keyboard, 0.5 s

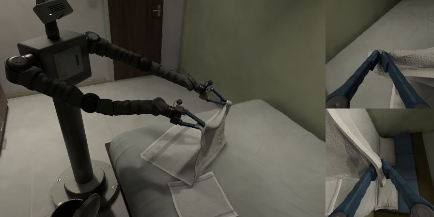R 233 726 900, 93 23 -29, 21 -97 -12, 2. L 431 787 1224, 90 40 -20, -38 46 -80, 3. Camera 1717, 3 57 82, 100 -4 0

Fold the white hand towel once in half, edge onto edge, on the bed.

R> a21 f87 w10 i3 j5 x2 L> a23 f63 w15 i2 j4 z2
